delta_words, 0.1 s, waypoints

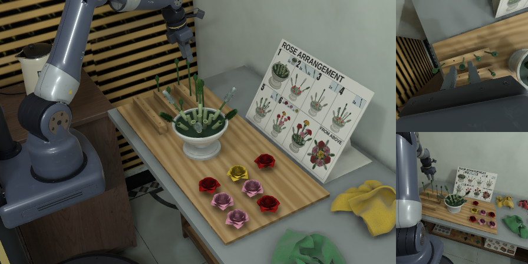R -87 813 1583, 19 98 10, 48 0 -88, 29. Base. Camera 1841, -4 58 81, 100 6 0

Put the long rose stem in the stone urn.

R down 21 away 1 tipaway 0 B500500500
